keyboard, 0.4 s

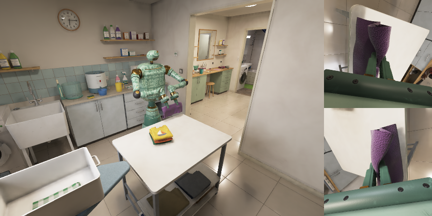R 56 681 1586, 34 83 -44, -52 56 64, 10. L 173 679 1679, 34 82 -46, 52 -57 -64, 9. Base. Camera 1637, -1 40 92, 100 2 0

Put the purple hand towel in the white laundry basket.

R> d1 r56 s1 i2 j1 x5 L> d1 r55 s1 i2 j1 x4
